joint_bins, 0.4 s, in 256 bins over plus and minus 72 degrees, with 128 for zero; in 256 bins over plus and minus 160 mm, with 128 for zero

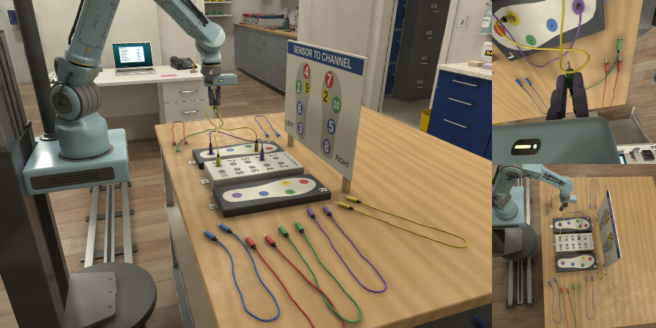R joints 34 22 35 118 -38 54 -83, 471 -57 174, -1 -8 -100, -100 9 0, 11. Torso joints 514. Base. Camera 205 -1212 480, 28 87 -41, 95 -31 0

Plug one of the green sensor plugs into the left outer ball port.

146 148 138 103 146 138 95 1 128 128 128 128
